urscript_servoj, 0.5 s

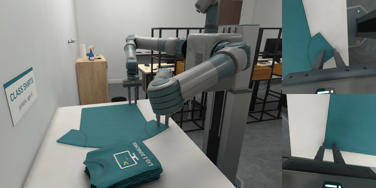R joints 99 53 -121 134 -103 69 -8, 427 -263 20, -1 0 -100, 100 0 -1, 30. L joints 78 26 -99 142 -108 90 26, 341 84 21, 0 0 -100, -100 1 0, 36. Torso joints 625. Base. Camera 680 928 489, -24 -92 -32, -97 25 0
servoj([1.7258, 0.9285, -2.1133, 2.3366, -1.7972, 1.2092, -0.1460]) # right
rq_move(195) # right
servoj([1.3572, 0.4583, -1.7254, 2.4744, -1.8894, 1.5722, 0.4525]) # left
rq_move(183) # left
set_torso([0.625])
set_base([0.000, 0.000, 0.0000])

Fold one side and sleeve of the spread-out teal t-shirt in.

servoj([1.7056, 0.9225, -2.1165, 2.3245, -1.8158, 1.2001, -0.1450]) # right
servoj([1.3412, 0.4632, -1.7373, 2.4600, -1.9127, 1.5661, 0.4363]) # left
set_base([0.000, 0.000, -0.0003])
